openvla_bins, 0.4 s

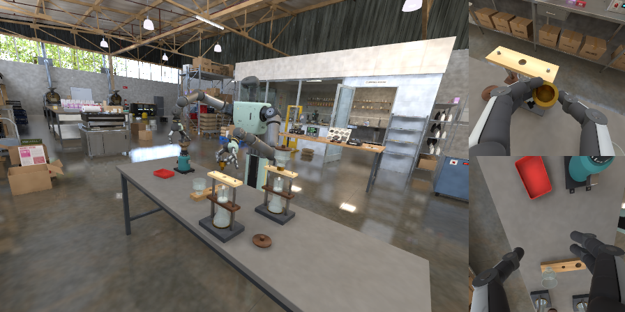R -444 -111 1516, -5 96 26, 74 -14 66, 76, tips 0 -47 145, 23 46 146, 0 46 147, -23 101 131. L -63 31 1080, -39 73 -56, -90 -18 39, 36, tips 0 25 145, 23 -15 144, 0 -29 147, -23 -84 143. Base. Camera 640, 7 -96 -25

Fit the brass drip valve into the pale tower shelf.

128 128 128 128 128 128 155 128 128 128 128 128 128 128 128 128 128 128 128 134 115 64 132 71 112 43 128 129 128 128 127 128 128 126 129 128 128 128 128 128 128
